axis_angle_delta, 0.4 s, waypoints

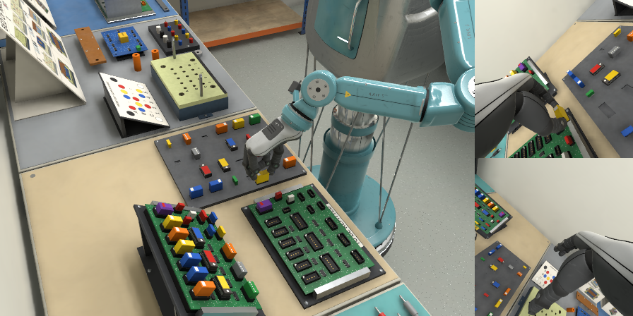R 467 69 393, 0 0 -100, 100 0 0, 96, tips 15 -12 123, 21 106 124, 4 106 125. L 505 308 83, 1 0 -100, -100 0 -1, 13, tips 15 -27 124, 16 -65 125, 6 -44 63. Base. Camera 868 944 780, -32 -67 -67, -91 42 1

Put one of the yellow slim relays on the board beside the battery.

right position: 0.0 0.0 0.0
left position: 1.0 7.6 -1.4; rotation: 0.52 -0.85 0.05 0.5; gripper: 0.0; thumb: 0.1 -1.1 -0.3; index: 0.2 1.2 -0.3; middle: 0.0 0.0 0.1
base: 0.0 0.0 0.0
